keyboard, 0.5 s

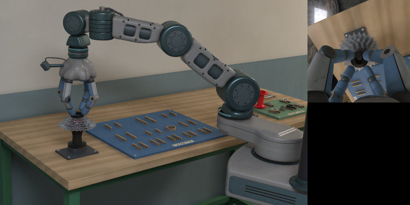R -209 468 1494, 0 100 0, 44 0 90, 32, tips 0 -26 157, 25 0 157, 0 25 157, -25 0 157. Base. Camera 605, 1 28 96, 100 -5 0

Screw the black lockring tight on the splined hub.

> w1 q57 z4
